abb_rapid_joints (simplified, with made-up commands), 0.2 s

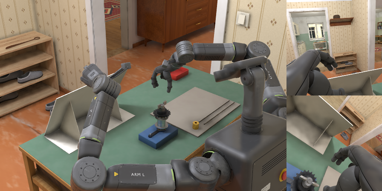R joints 128 33 -102 94 86 -72 57, 562 -107 238, 0 0 -100, 99 11 0, 60, tips 15 9 124, 24 84 126, 6 84 125, -10 40 66, -21 39 60. L joints 111 62 -73 108 62 -51 75, 580 209 377, 54 -53 -66, -83 -20 -52, 52, tips 15 -13 124, 23 -80 125, 6 -80 125, -10 -40 66, -21 -39 60. Torso joints 222. Base. Camera -465 872 991, 67 -56 -49, -65 -76 0
T_ROB_R: MoveAbsJ [127.6,32.6,-101.9,93.6,86.0,-72.3,56.8], v10, fine, tool0;
T_ROB_R: g_MoveTo 59.7;
T_ROB_R: Set_thumb [14.7,9.4,124.2];
T_ROB_R: Set_index [23.5,84.1,125.6];
T_ROB_R: Set_middle [6.0,84.2,125.0];
T_ROB_R: Set_ring [-9.8,40.0,65.8];
T_ROB_R: Set_little [-21.5,39.1,59.9];
T_ROB_L: MoveAbsJ [111.0,61.5,-72.9,108.3,62.5,-50.5,74.8], v10, fine, tool0;
T_ROB_L: g_MoveTo 51.7;
T_ROB_L: Set_thumb [15.2,-13.4,124.0];
T_ROB_L: Set_index [23.5,-80.1,125.2];
T_ROB_L: Set_middle [5.9,-80.0,124.7];
T_ROB_L: Set_ring [-9.9,-40.1,66.2];
T_ROB_L: Set_little [-21.3,-39.0,59.6];
Set_torso [222.3];
Set_base [0.0,0.0,0.0];

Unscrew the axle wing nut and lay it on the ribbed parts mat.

T_ROB_R: MoveAbsJ [127.3,32.6,-102.0,93.6,85.9,-72.1,56.9], v10, fine, tool0;
T_ROB_R: g_MoveTo 60.2;
T_ROB_R: Set_thumb [14.6,9.0,124.6];
T_ROB_R: Set_index [23.5,84.3,125.6];
T_ROB_R: Set_middle [6.0,84.5,125.4];
T_ROB_R: Set_ring [-9.9,40.3,66.2];
T_ROB_R: Set_little [-21.3,39.1,60.1];
T_ROB_L: MoveAbsJ [106.4,59.9,-77.1,108.2,50.2,-35.2,92.3], v300, fine, tool0;
T_ROB_L: g_MoveTo 52.0;
T_ROB_L: Set_thumb [15.3,-13.2,124.0];
T_ROB_L: Set_index [23.5,-80.3,125.2];
T_ROB_L: Set_middle [5.8,-80.2,124.8];
T_ROB_L: Set_ring [-10.0,-40.2,65.7];
T_ROB_L: Set_little [-21.0,-39.3,59.5];
Set_torso [224.2];
